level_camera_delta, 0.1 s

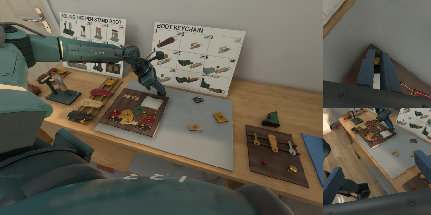R 354 130 18, -67 36 65, 69 -3 72, 110. L 2 420 496, 55 83 7, 12 0 -99, 10. Base. Head 32 47. Camera 503, 0 73 68, 100 0 0

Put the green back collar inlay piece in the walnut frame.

R500500500 L490507495500525499490
